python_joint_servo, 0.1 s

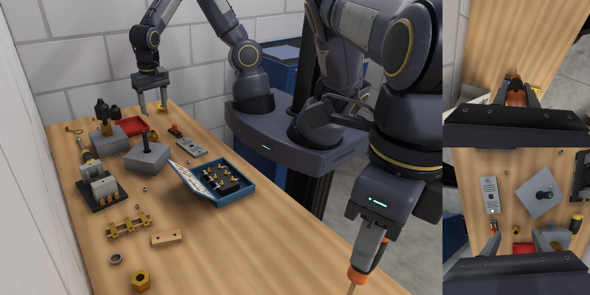R joints 27 22 31 112 -38 56 113, 408 -247 1005, -1 0 -100, 100 6 -1, 66. L joints 3 42 -66 48 27 91 51, 488 539 1144, 0 0 -100, -98 -21 0, 33. Torso joints 577. Base. Camera 762 628 1425, -49 -69 -53, -81 58 0
right.servo_j([0.464, 0.387, 0.535, 1.956, -0.669, 0.984, 1.970])
right.gripper.move(0.066)
left.servo_j([0.051, 0.734, -1.149, 0.844, 0.465, 1.596, 0.899])
left.gripper.move(0.033)
torso.move(0.577)
base.move(0.000, 0.000, 0.000)

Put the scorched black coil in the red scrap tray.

right.servo_j([0.351, 0.524, 0.512, 1.788, -0.701, 1.052, 2.030])
left.servo_j([0.050, 0.733, -1.149, 0.844, 0.464, 1.597, 0.898])
left.gripper.move(0.000)
